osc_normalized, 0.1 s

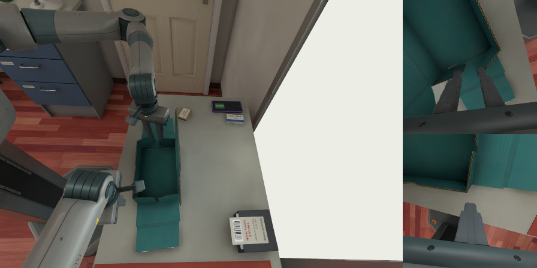R 456 -137 75, -7 13 -99, 7 -99 -13, 0. L 536 126 77, 2 -1 -100, -97 25 -2, 34. Base. Camera 667 -285 713, 7 55 -83, 100 -2 8

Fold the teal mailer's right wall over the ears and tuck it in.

[0.085, -0.113, -0.002, 0.023, -0.019, -0.007, 1.00, 0.000, 0.000, 0.000, 0.000, 0.000, 0.000, 0.44, 0.000, 0.000, 0.000]
